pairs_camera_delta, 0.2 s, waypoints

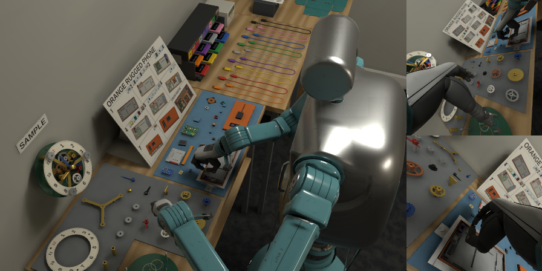R 7 123 1556, 1 68 73, -92 -28 27, 2, tips 18 34 106, 19 57 108, 6 44 65. L -100 260 1264, 1 68 73, 50 63 -59, 96, tips 15 12 123, 21 -106 124, 4 -106 125. Base. Camera 1253, -1 -68 -73

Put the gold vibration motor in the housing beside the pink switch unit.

R: position x=+1 y=+1 z=+1 rotation rx=-0.1 ry=-0.4 rz=-0.4 grip=-2 thumb thumb_x=+0 thumb_y=+3 thumb_z=-2 index index_x=+1 index_y=-4 index_z=-2 middle middle_x=+0 middle_y=+0 middle_z=+0 | L: position x=+0 y=+0 z=+0 | base forward=+0 left=+0 turn_left=+0.0
